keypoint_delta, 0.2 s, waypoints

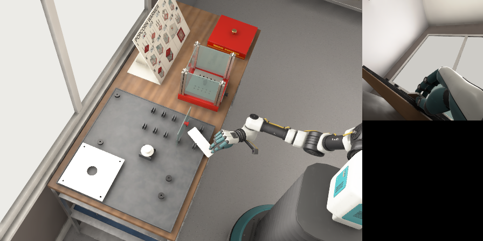R 270 1554 779, -83 37 -41, -32 -93 -19, 0, tips 15 38 124, 25 52 125, 5 52 124, -10 41 56, -22 41 51. Base. Camera 1583, 7 86 51, 100 -8 0

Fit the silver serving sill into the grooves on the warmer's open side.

R493477495517534510509529505t502517494i497490496m500494496r500502499l500501499 B500500500
